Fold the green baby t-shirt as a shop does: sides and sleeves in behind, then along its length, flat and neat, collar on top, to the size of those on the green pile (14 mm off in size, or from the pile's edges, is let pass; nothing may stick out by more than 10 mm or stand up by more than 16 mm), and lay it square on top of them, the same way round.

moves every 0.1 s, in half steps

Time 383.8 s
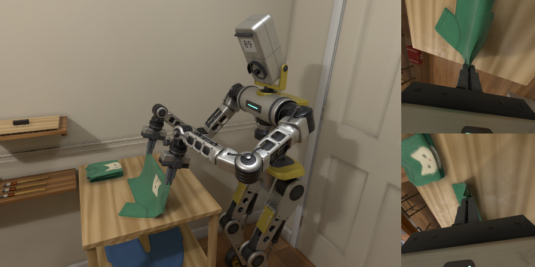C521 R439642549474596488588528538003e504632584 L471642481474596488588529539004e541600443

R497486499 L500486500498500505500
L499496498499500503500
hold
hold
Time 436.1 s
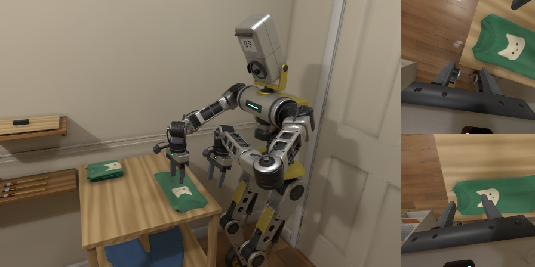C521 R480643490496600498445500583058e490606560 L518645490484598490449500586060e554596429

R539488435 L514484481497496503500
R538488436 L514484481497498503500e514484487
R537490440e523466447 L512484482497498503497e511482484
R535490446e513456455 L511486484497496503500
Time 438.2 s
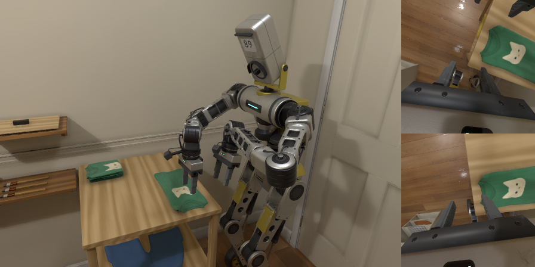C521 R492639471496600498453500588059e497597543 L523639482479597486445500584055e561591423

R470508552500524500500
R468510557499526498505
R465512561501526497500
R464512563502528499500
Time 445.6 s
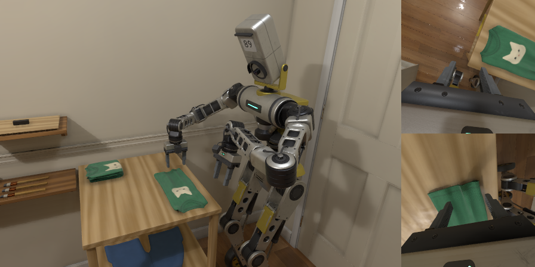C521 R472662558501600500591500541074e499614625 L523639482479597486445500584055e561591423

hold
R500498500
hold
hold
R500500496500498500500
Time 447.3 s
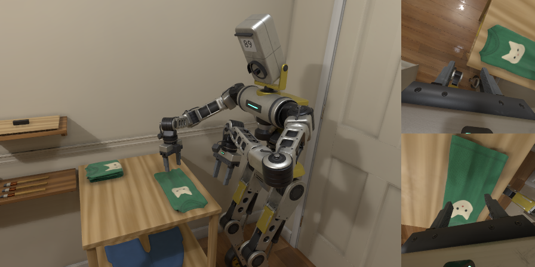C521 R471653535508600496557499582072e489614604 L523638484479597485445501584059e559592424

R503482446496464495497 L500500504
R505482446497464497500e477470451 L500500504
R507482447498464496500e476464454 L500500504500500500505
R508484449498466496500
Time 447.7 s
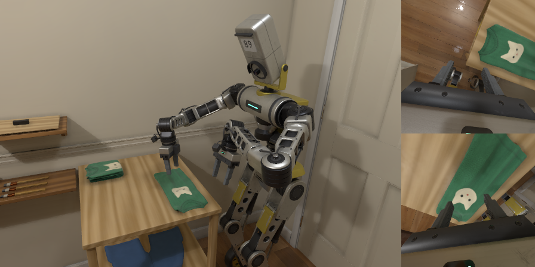C521 R472649522513599497529499596069e484608593 L523639485478596485445500584064e558592425

R511484450497468497500 L499500503500500500497
R514486452497470497500 L500500504
R516488456498472496503 L500500504
R520488456499474498500 L499500503
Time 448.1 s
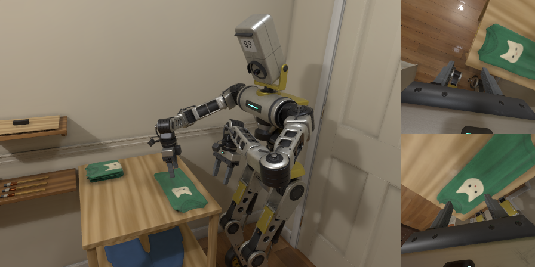C521 R474647513516599499509500600072e483606582 L523638486478596485445500584061e557592425

R527488456499474498496e499480457 L499500503
R532488453499474498500e500478454 L500500504
R536488452499472498500e505482450 L500500504498500501505
R540488450499472498500e506476447
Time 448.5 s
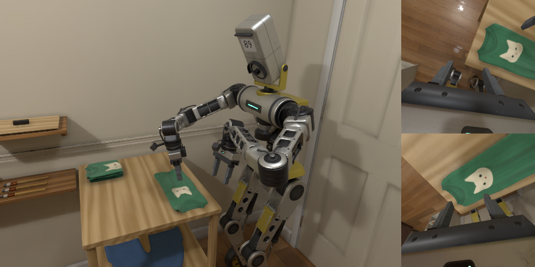C521 R481644502517599502488500599068e484602571 L522639486478596485445500584066e556593426

R542488447502472499500e508470444 L499500503
R545488448502472499500e514476442
R548490449499474498503 L499500503
R545490452499476498500
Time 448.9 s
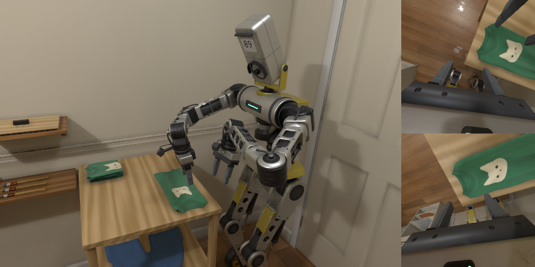C521 R492641489517598507465500594071e487597559 L522638487477596485445500584066e555593427

R543490453501476497495 L499500503
R542490456501478497500 L499500503
R538492462499480498500
R532494469499484498500e518478466 L502500504
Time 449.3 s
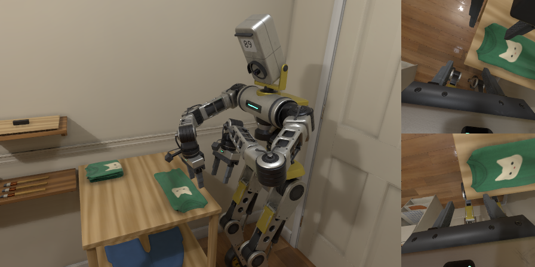C521 R501639480518598510450500587066e493594547 L522638487477596485445500583066e555593427

R526494474500488500500e513470470
R517496479500490500500 L499500503
R512498488
R507498495
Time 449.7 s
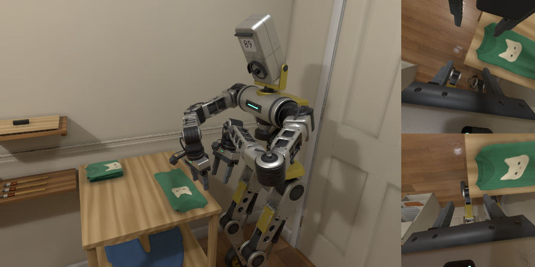C521 R504639476517598511445500584066e495590542 L522638488477596485445500584066e554593427

L500500500
hold
hold
R500502500500498500500 B500500503
B500500510
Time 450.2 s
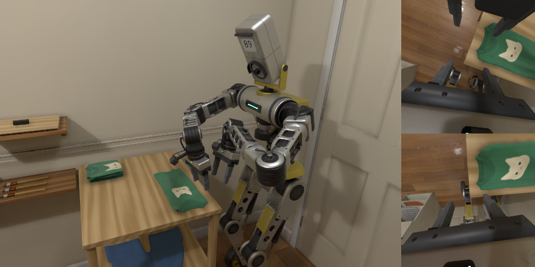C521 R505639476517598511444500583066e495590542 L522638488478596485444500583066e555593427

R500500500500500500500 B500500521
B500500532
B500500542
R502500499 L502500499501498502500 B500500551
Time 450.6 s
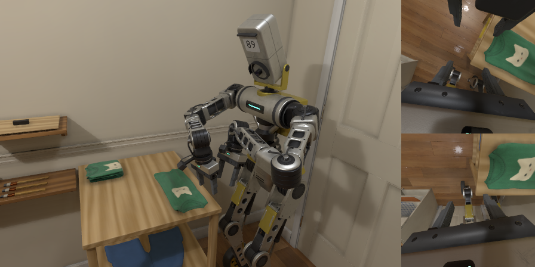C521 R512638468516598513436500577066e496590534 L529638481479596482436500577066e566593425

B500500560
R501500497 B500500567
B500500571
B500500574
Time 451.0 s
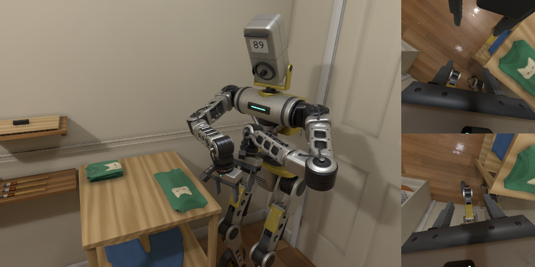C521 R530638454513598516421500562066e500590516 L543639471483596478421500561066e590593424

B500500577
B500500578
B500500576
B500500573
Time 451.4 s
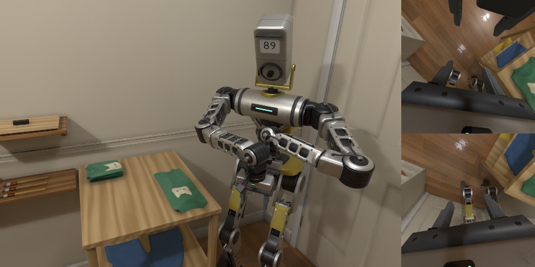C521 R552638444508598519409500542066e509590497 L561639464488596475409500541066e618593429

L500500500 B500500568
B500500562
B500500555
B500500547
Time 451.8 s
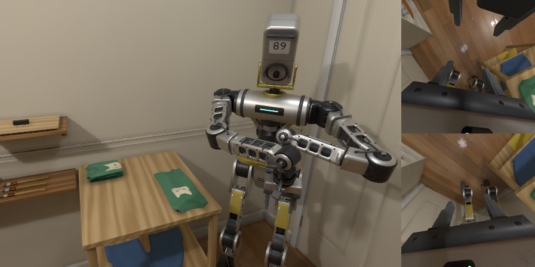C521 R571638440505598520403500524066e519590483 L576639461493596473403500523066e640593437

B500500537
R498500501 B500500527
L498500501 B500500516
L497500499499502498500 B498500505
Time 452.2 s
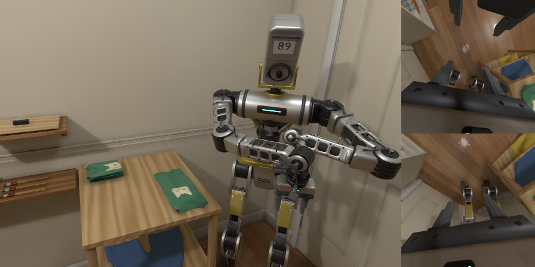C521 R579638439503598520401500517066e525590478 L582639461495596473401500516066e649593443

R498500501 B490500500
L498500501500500500500 B476500499
L502498504 B461500500
B450500500
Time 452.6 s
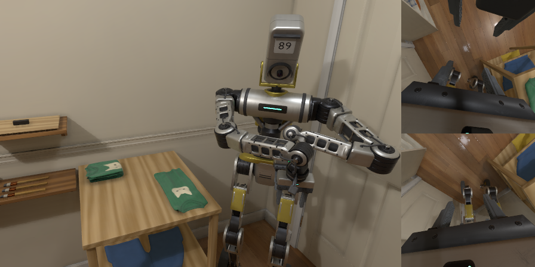C521 R581639448504598520402500518066e527590487 L585639469495596473401500517066e651593451

B444500500
B443500500
B445500500
B452500500
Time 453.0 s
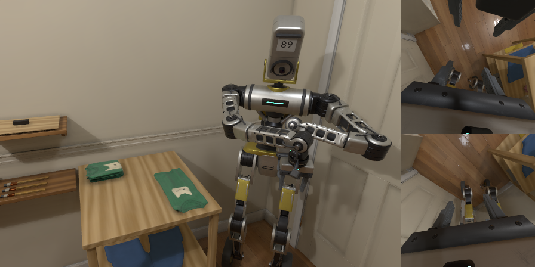C521 R590638472504598520402500517066e536590510 L594638493495596473401500517066e660593475

B464500500
B478500500
B492500499
B500500494
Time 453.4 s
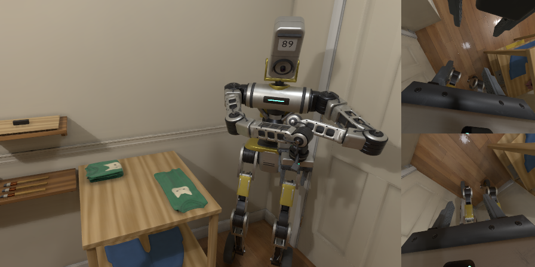C521 R594638482504598520402500518066e540590521 L597638503495596472402500517066e664593485

B502500484
B501500473
B500500463
R498500501 L498500501 B499500453
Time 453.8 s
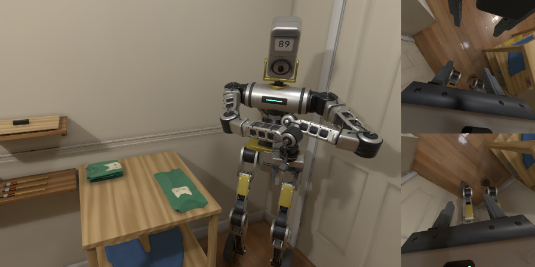C521 R586638482505598520403500525066e535590525 L591638503493596473403500525066e656593480

B499500445
B499500438
R500500500 B500500432
B500500427
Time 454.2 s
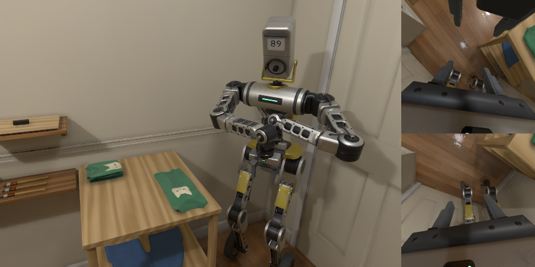C521 R566638487509598518410500543066e524590538 L576639506488596475409500542066e635593472

L498500501 B500500424
R498500501 B500500422
B500500422
R500500500 B500500423
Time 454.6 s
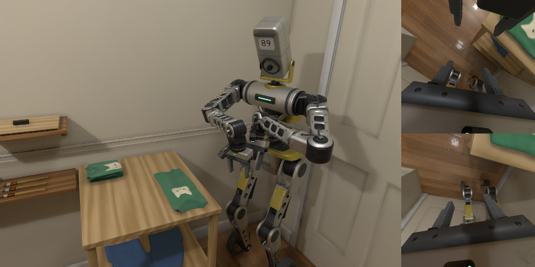C521 R541638499513598516424500565066e515590558 L555639516482596479424500565066e607593467

B500500426
B500500430
B500500436
B500500443
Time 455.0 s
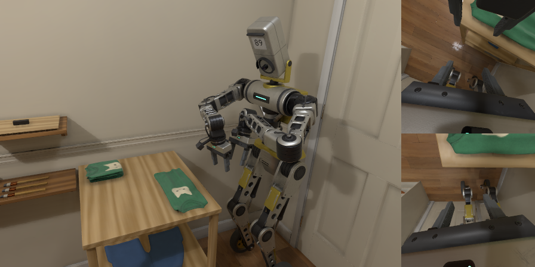C521 R524638513516598512439500579066e511590576 L542639526478596483439500579066e581593468

B500500452
R502500499 B500500461
L501500497 B500500470
B500500480
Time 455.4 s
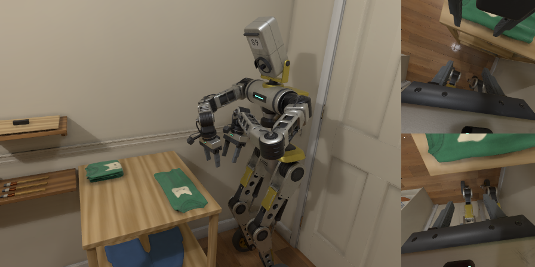C521 R517638522518598510449500586066e511590588 L535639533476596486448500586066e566593471

B500500491
R501500497 L502500499
hold
hold
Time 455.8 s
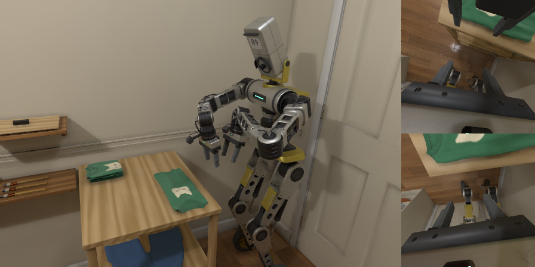C521 R517638522518598510449500586066e511590589 L535639533476596486449500586066e565593471

hold
R500500500
B506500498
B517500494
B523500492
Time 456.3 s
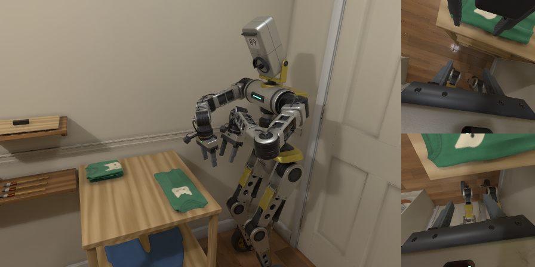C521 R512638522518598510450500587066e508590588 L531638533476596486450500587066e561593471

B519500494
hold
hold
B499500500
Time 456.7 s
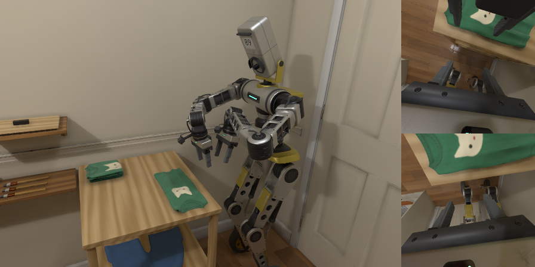C521 R508638521518598510451500587066e504590587 L527638532476596486450500587066e555593469

B502500499
B504500498
B505500498
B505500498
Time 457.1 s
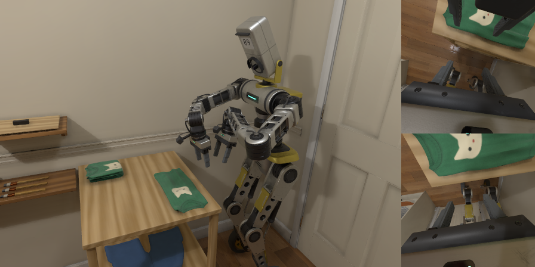C521 R506638521518598510451500587066e502590587 L525639532476596486451500587066e553593469

B506500498
B507500498
B508500498
B508500497
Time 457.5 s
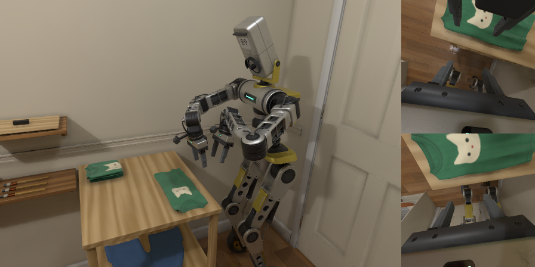C521 R503638521518598510452500588066e500590587 L522639531476596487451500587066e550593468

B508500497
B509500497
B510500497
B510500496
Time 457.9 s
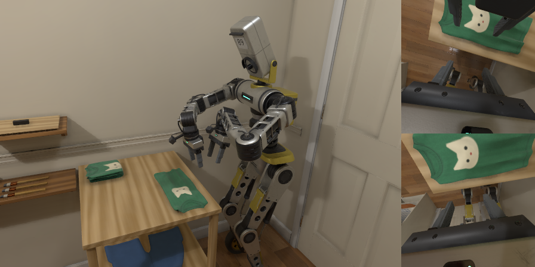C521 R498638520518598510453500588066e496590587 L517639530476596487452500588066e545593467

B510500496
B511500496
B511500496
B510500497
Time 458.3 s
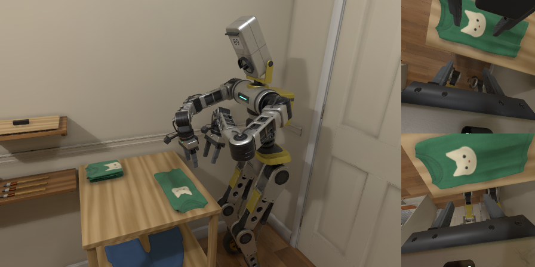C521 R494638520518598509454500589066e491590586 L513639530476596487453500588066e539593466

B510500497
B511500496
B511500496
B510500497
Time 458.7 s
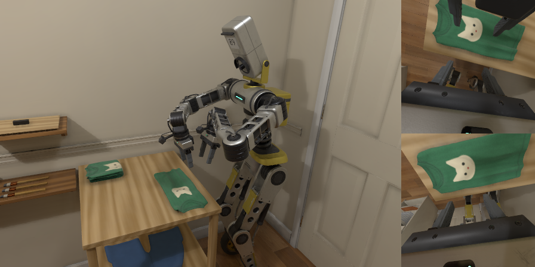C521 R488639519518598509455500589066e487590586 L507639529475596487454500589066e533593465

B509500497
B509500497
B509500497
B508500497
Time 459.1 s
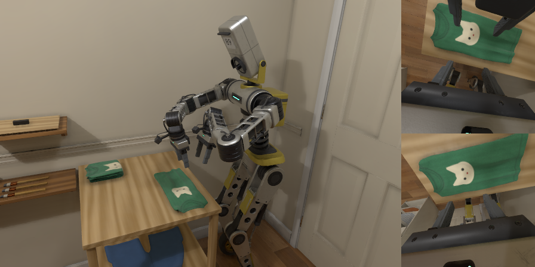C521 R484638519518598509456500590066e483590585 L503639528475596488455500589066e528593465

B507500497
B507500497
B506500498
B505500499
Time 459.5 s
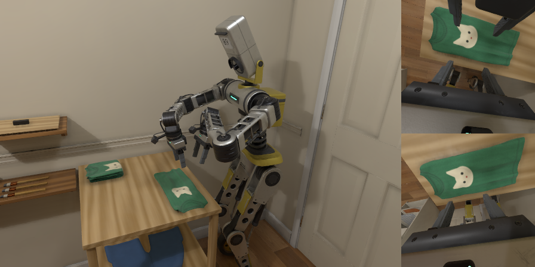C521 R480639519519598509456500590066e480590585 L500639528475596488456500590066e525593464

B504500499
B504500498
hold
B502500500
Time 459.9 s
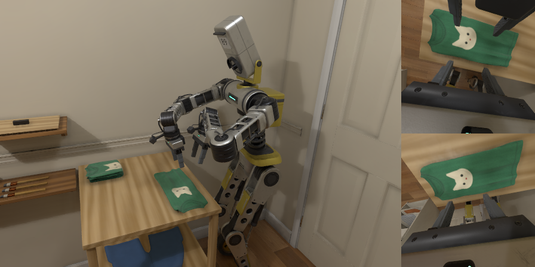C521 R479639519519598509457500590066e479590585 L498639528475596488456500590066e523593464

hold
hold
hold
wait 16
R500502500 L500502500
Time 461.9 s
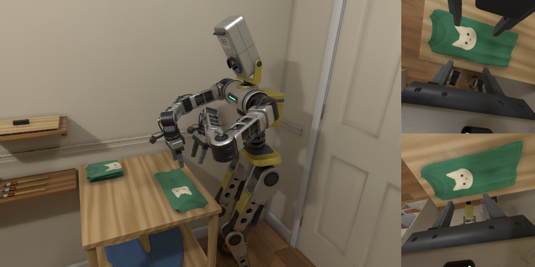C521 R479638519518598509457500590066e479590585 L498639528475596488456500590066e522593464

R500512500e500512500 L500512500e500512500
R500528500e500528500 L500528500e500528500
R500542500e500540500 L500540500e500540500
R500550500e500546500 L500550500e502546499
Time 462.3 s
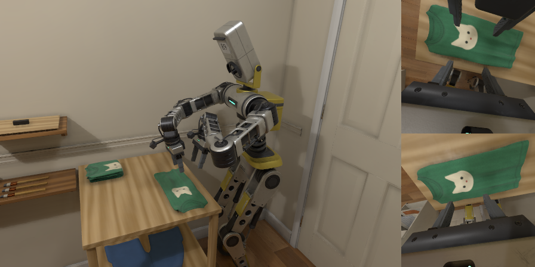C521 R479646519518598509456500590066e479595585 L498646528475596488456500590066e523599464

R500552500e502548499 L500552500e502548499
R500544500e500544500 L500544500e502544499
R500540500e500540500 L500540500e500540500
R500536500e500538500 L500538500e500538500
